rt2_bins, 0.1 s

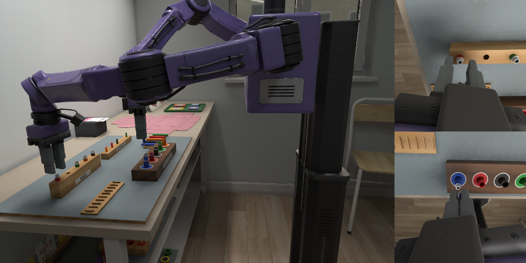R 439 110 950, 0 0 -100, 19 -98 0, 6. L 640 249 896, 0 0 -100, -22 -98 0, 25. Base. Camera 158 915 1183, 13 -96 -26, -99 -13 -3

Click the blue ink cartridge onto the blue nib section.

0 128 128 127 128 128 128 255 128 128 128 128 128 128 188 128 128 128
